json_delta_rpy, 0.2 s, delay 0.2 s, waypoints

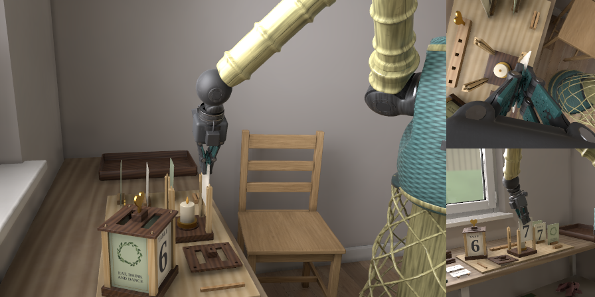R 615 -503 960, -19 -28 -94, -82 57 0, 1. Base. Camera 1324 176 1275, -73 -63 -26, -66 75 3

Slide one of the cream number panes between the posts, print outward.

{"arm": {"position": {"x": 0.3, "y": -0.6, "z": -48.3}, "rotation": {"roll": -0.2, "pitch": 0.0, "yaw": 0.1}, "grip": 0.00}, "base": {"forward": 0.3, "left": 0.0, "turn_left": 0.0}}
